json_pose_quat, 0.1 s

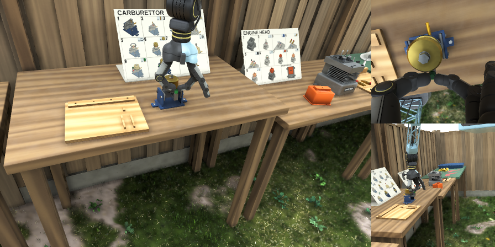R 717 -406 87, 1 0 -100, -14 -99 -1, 5, tips 0 -17 159, 30 112 168, 0 12 161, -30 104 172. Camera -36 -156 503, 76 -30 -58, -31 -95 9
{"arm": {"position": [0.717, -0.406, 0.087], "rotation": [0.002, -0.998, 0.070, -0.004], "gripper": 0.005, "thumb": [0.000, -0.017, 0.159], "index": [0.030, 0.112, 0.168], "middle": [0.000, 0.012, 0.161], "ring": [-0.030, 0.104, 0.172]}}

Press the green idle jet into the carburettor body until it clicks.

{"arm": {"position": [0.716, -0.406, 0.083], "gripper": 0.000, "thumb": [0.000, 0.010, 0.138], "index": [0.030, 0.108, 0.170], "middle": [0.000, -0.027, 0.127], "ring": [-0.030, 0.099, 0.174]}}
